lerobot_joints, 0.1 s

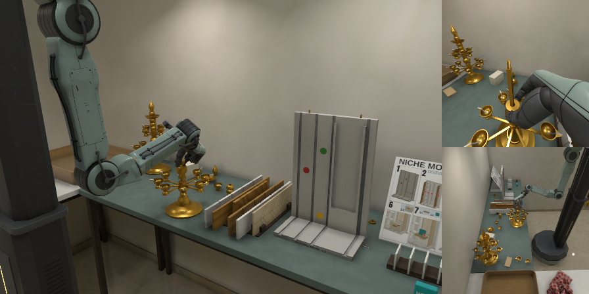R joints 7 -3 110 35 -71 4, 549 111 1017, -2 59 -81, 100 2 -1, 10, tips 21 36 149, 21 76 150, 9 54 76, -13 51 68. Torso joints 827. Base. Camera -415 -843 1484, 75 59 -29, 61 -79 -3
{"j1.pos": 6.8, "j2.pos": -3.4, "j3.pos": 109.7, "j4.pos": 35.3, "j5.pos": -71.1, "j6.pos": 3.9, "grip.pos": 8, "thumb_x.pos": 20.6, "thumb_y.pos": 36.1, "thumb_z.pos": 149.0, "index_x.pos": 20.7, "index_y.pos": 75.7, "index_z.pos": 149.8, "middle_x.pos": 8.6, "middle_y.pos": 53.8, "middle_z.pos": 76.2, "ring_x.pos": -13.3, "ring_y.pos": 51.3, "ring_z.pos": 67.8, "t1.pos": 827.2, "forward.pos": 0.0, "left.pos": 0.0, "turn_left.pos": 0.0}

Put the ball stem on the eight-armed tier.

{"j1.pos": 6.7, "j2.pos": -3.7, "j3.pos": 108.5, "j4.pos": 35.2, "j5.pos": -69.7, "j6.pos": 3.1, "grip.pos": 0, "thumb_x.pos": 22.4, "thumb_y.pos": 51.7, "thumb_z.pos": 144.8, "index_x.pos": 22.7, "index_y.pos": 61.1, "index_z.pos": 146.1, "middle_x.pos": 8.6, "middle_y.pos": 53.9, "middle_z.pos": 76.2, "ring_x.pos": -13.3, "ring_y.pos": 51.6, "ring_z.pos": 68.4, "t1.pos": 827.3, "forward.pos": 0.1, "left.pos": 0.0, "turn_left.pos": 0.0}
